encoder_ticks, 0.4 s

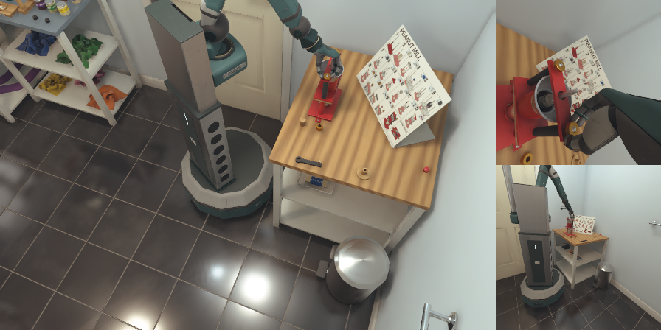R joints 53 11 136 -8 -31, 323 -361 1008, -17 -29 -94, 87 -49 -1, 26, tips 15 24 125, 24 65 126, 7 66 126. Torso joints 679. Base. Camera -533 -1038 2125, 28 43 -86, 78 -62 -6
2655,2170,3600,1961,1697,26,15,24,125,24,65,126,7,66,126,679,0,0,2048

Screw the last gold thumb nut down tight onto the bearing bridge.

2656,2173,3602,1961,1707,5,20,66,106,20,43,117,5,45,115,679,0,0,2048
